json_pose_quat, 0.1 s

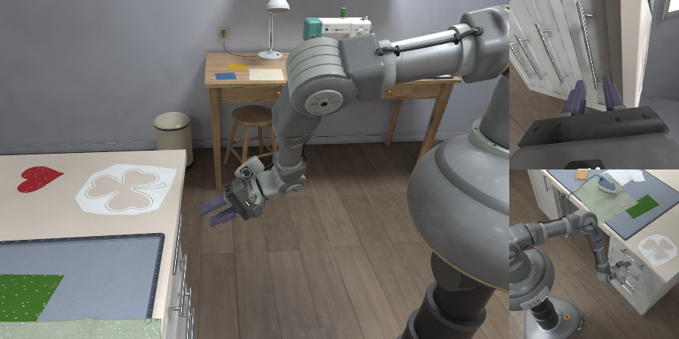R 236 549 96, -1 87 -50, 0 50 87, 34. Camera -444 508 693, 82 -9 -56, -9 -100 2
{"arm": {"position": [0.236, 0.549, 0.096], "rotation": [0.004, 0.000, -0.865, -0.501], "gripper": 0.034}}

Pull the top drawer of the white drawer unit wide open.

{"arm": {"position": [0.239, 0.563, 0.085], "rotation": [0.000, -0.003, -0.866, -0.499]}}
